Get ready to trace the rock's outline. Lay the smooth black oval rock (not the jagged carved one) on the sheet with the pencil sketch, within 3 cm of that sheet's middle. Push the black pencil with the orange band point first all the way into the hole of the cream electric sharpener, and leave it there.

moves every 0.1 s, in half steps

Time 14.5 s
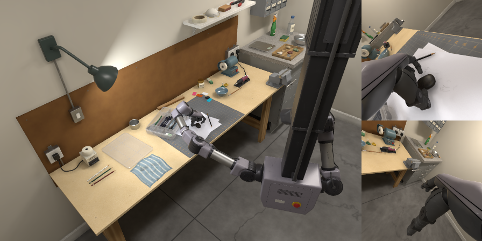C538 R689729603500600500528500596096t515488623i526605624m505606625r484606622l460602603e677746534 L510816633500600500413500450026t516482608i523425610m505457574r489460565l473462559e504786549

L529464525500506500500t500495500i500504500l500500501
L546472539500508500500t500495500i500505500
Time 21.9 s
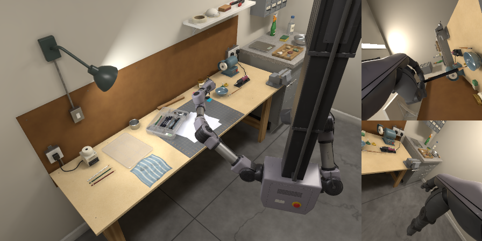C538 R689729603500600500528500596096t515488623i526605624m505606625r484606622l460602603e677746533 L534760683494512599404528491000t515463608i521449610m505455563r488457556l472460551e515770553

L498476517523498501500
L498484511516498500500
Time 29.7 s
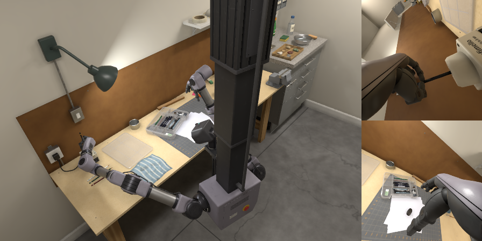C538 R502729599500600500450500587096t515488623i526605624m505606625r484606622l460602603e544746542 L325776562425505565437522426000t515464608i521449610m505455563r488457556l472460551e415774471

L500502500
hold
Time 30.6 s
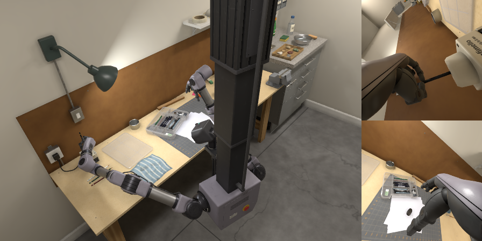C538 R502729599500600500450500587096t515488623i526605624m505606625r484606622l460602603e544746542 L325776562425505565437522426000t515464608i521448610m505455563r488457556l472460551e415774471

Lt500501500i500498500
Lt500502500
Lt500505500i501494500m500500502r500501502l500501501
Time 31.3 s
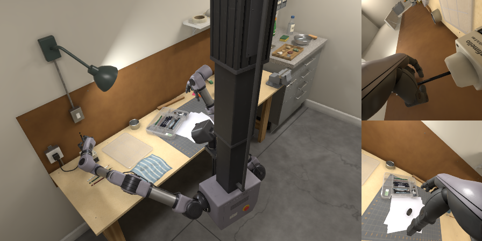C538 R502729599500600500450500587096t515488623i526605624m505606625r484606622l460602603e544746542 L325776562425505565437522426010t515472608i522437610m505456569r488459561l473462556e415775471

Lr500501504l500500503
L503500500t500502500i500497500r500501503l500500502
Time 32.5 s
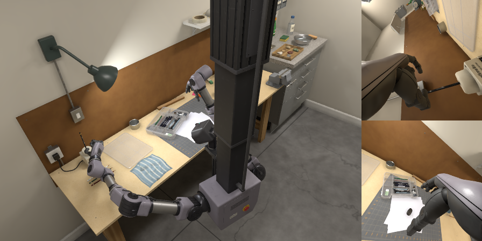C538 R502729599500600500450500587096t515488623i526605624m505606625r484606622l460602603e544746542 L343773546424505565437522425027t515482608i524424610m505456574r489460566l473462559e418771436

hold
L500500500
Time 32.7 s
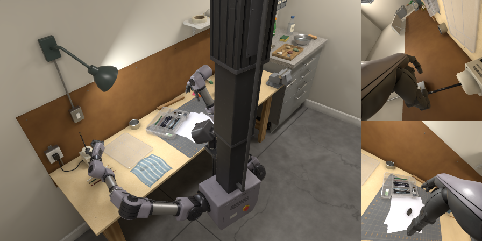C538 R502729599500600500450500587096t515488623i526605624m505606625r484606622l460602603e544746542 L344772546425505565437522426027t515482608i524424610m505456574r489460566l473462559e418772435

hold
hold
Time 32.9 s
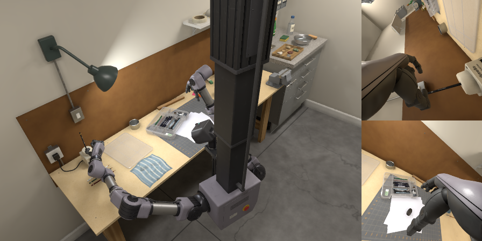C538 R502729599500600500450500587096t515488623i526605624m505606625r484606622l460602603e544746542 L344772546425505566437522426027t515482608i524424610m505456574r489460566l473462559e418772435

hold
hold
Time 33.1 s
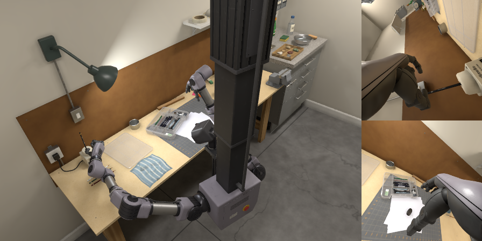C538 R502729599500600500450500587096t515488623i526605624m505606625r484606622l460602603e544746542 L344772546425505566437522426027t515482608i524424610m505456574r489460566l473462559e418772435

hold
hold
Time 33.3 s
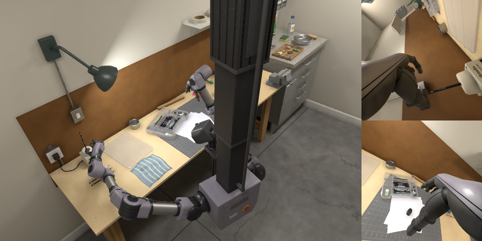C538 R502729599500600500450500587096t515488623i526605624m505606625r484606622l460602603e544746542 L344772546425505566437522426027t515482608i524424610m505456574r489460566l473462559e418772435

hold
hold
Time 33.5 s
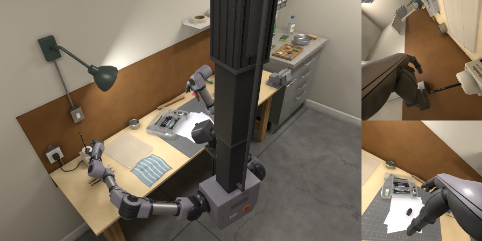C538 R502729599500600500450500587096t515488623i526605624m505606625r484606622l460602603e544746542 L344772546425505566437522426027t515482608i524424610m505456574r489460566l473462559e418772435

done
